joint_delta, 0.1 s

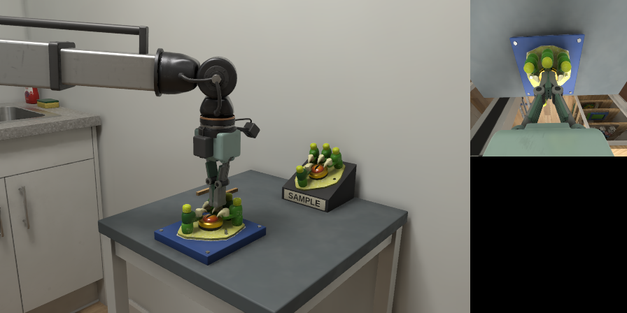R joints 48 86 142 142 0 -86 -48, 543 -554 75, 0 0 -100, 0 -100 0, 0. Torso joints 709. Base. Camera 1 -1083 366, 72 64 -27, 67 -74 1

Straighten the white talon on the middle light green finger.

R499499500500500500500500 B500500500
